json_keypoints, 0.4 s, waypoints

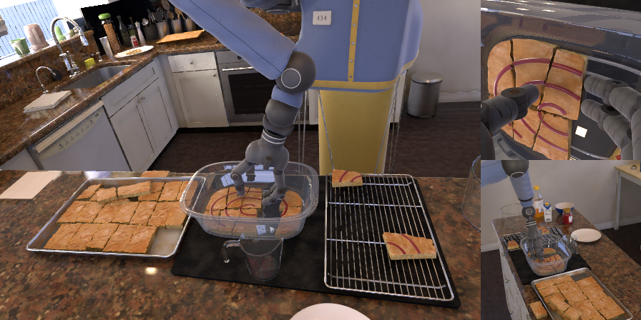R 671 -83 50, 16 -34 -93, -39 84 -37, 51, tips 0 -37 176, 15 36 178, -15 36 178. Base. Camera 1229 297 615, -67 -49 -55, -50 85 -15
{"arm": {"points": [652.2, -42.3, 161.3, 685.0, -112.4, 63.1, 657.7, -52.7, 36.8], "thumb": [0.0, -37.1, 176.5], "index": [15.2, 36.3, 178.1], "middle": [-15.2, 36.1, 178.4]}, "base": [0.0, 0.0, 0.000]}

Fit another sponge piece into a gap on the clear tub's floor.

{"arm": {"points": [651.6, -40.1, 188.0, 682.4, -108.0, 87.5, 654.9, -47.3, 63.1], "thumb": [0.0, -37.4, 176.4], "index": [15.2, 36.4, 178.1]}}
